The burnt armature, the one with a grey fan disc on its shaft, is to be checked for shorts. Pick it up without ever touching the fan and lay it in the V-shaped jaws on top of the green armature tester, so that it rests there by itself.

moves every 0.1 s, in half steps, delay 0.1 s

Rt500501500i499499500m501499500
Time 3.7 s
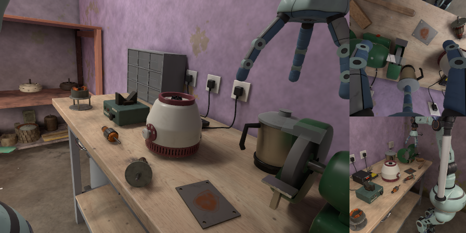C520 R551515334500600500454500589142t500418647i571541647m429541647e466449316

Rt500503500i495497501m505497501
Rt500509502i480488506m520488506
Rt500510502i480488505m520488505
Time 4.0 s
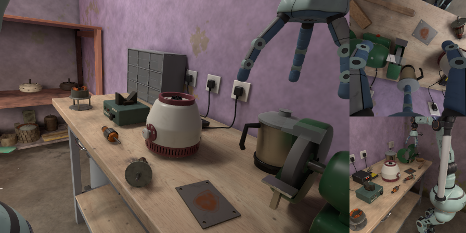C520 R551515334500600500454500589141t500420647i568539647m432539647e466449316

Rt500510502i480488504m520488504
Rt500509501i479488501m521488501
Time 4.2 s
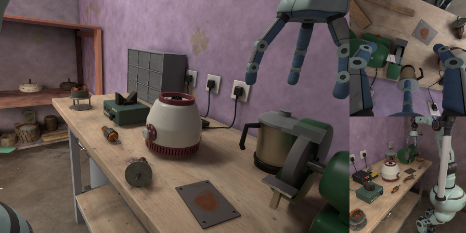C520 R551515334500600500454500589115t500427648i554531652m446531652e466449316

Rt500508501i479489500m521489500
Rt500508500i481490498m519490498
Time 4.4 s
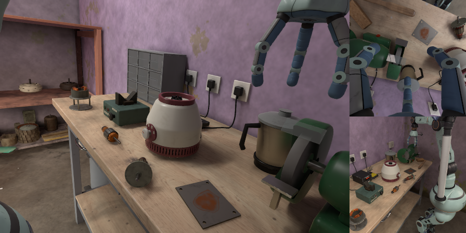C520 R551515334500600500454500589094t500433649i543524652m457524652e466449316

Rt500508499i486492497m514492497
Rt500510499i491494497m509494497
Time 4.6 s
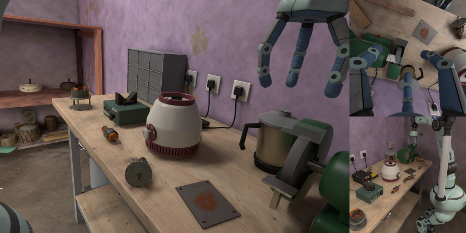C520 R551515334500600500454500589073t500438649i531518651m469518651e466449316

Rt500512497i493496496m507496496
Ri495497497m505497497
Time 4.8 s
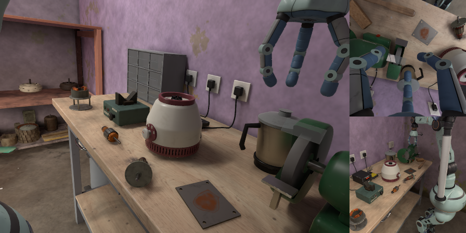C520 R551515334500600500454500589061t500444649i526515649m474515649e466449316

hold
hold
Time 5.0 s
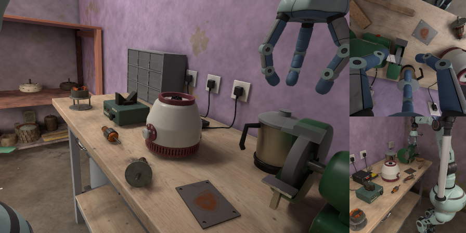C520 R551515334500600500454500589051t500450647i522513647m478513647e466449316

R492504506500498500500
R476512513499494501500
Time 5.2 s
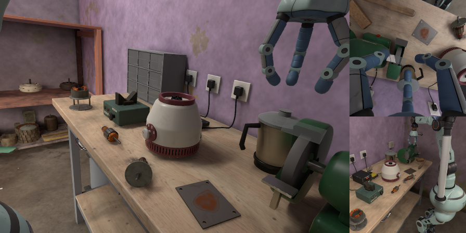C520 R551515334500600500454500589050t500451646i522513647m478513647e466449316

R455522526496488501500
R436534541496480501500
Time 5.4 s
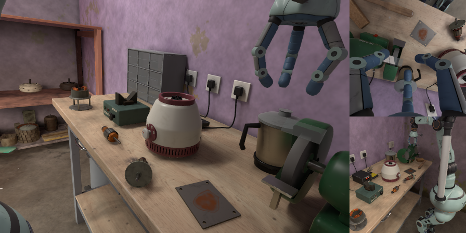C520 R547517336499600499451500587050t500451646i522512647m478512647e464449316

R423540548494474503500
R419542549493470504500
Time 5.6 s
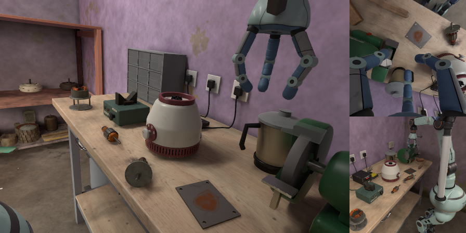C520 R539521341499600497443502582050t500451646i522512647m478512647e459446317

R422542549493468504500
R420546551493466504500
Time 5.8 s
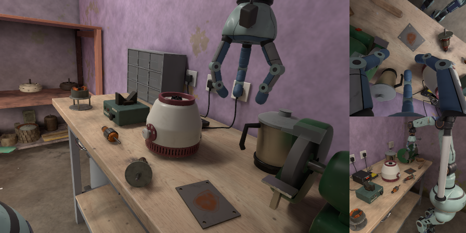C520 R530526346498600494434503575050t500451646i522512647m478512647e454445317

R420546551493464504500
R423546548493464504500
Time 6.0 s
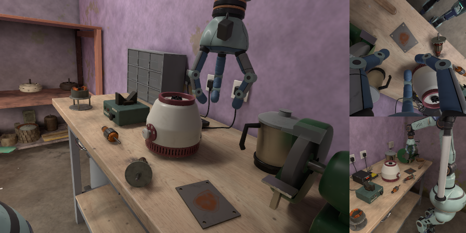C520 R522531352498600491425504566050t500451646i522512647m478512647e450443318

R420550548493464504500
R423550548492464503500
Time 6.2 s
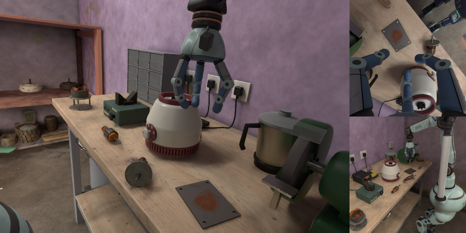C520 R513536357498599487416505554050t500451646i522512647m478512647e448443318

R423552548493466504500
R424556546493468504500
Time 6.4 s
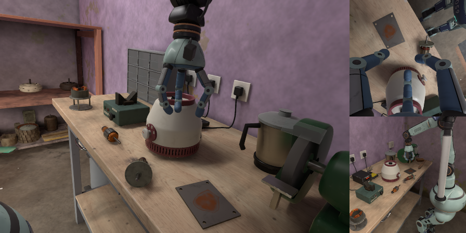C520 R504542362499599484409506542050t500451646i522512647m478512647e446442319

R427560546493470504500
R429564545494472506500
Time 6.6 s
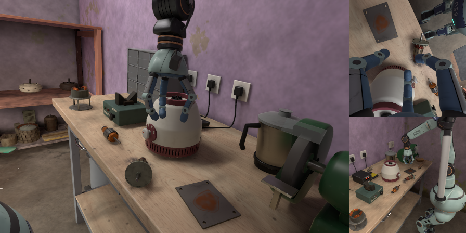C520 R496548367500598480405506530050t500451646i522512647m478512647e446443321

R437568539496478504500
R447572532499486501500
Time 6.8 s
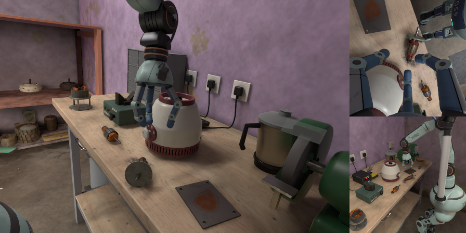C520 R488556371501598478402505520050t500451646i522512647m478512647e447444325

R464566523
R482550513501498501500
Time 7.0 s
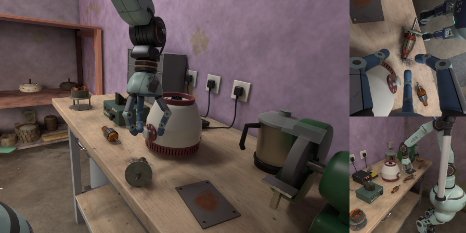C520 R482564374502597477401505516050t500451646i522512647m478512647e448445330

R493530504
hold
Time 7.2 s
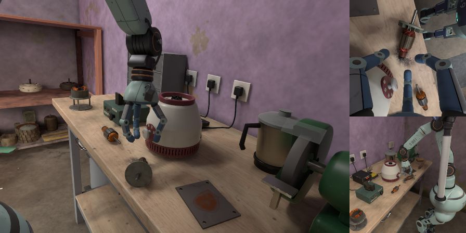C520 R481568375501597477401505515050t500451646i522512647m478512647e449447334

hold
hold
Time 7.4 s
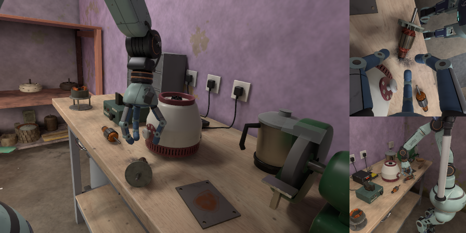C520 R481569375501597478401505515050t500451646i522512647m478512647e450448335

hold
R501512490
